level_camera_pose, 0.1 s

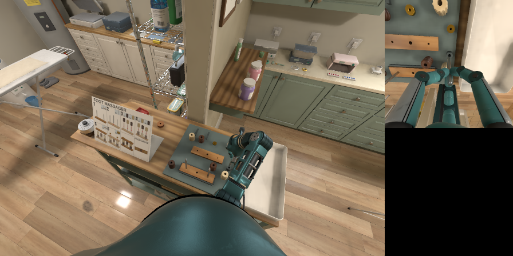R 207 721 366, 0 100 0, 65 0 -76, 3, tips 0 -8 152, 9 5 152, -10 6 152. Base. Camera 886, 0 79 61, 100 0 0
R552680342500600500565500424003t500500500i500500500m500500500 B500500500

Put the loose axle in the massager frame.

R546674341500600500564500423021t500520486i473484478m528483478
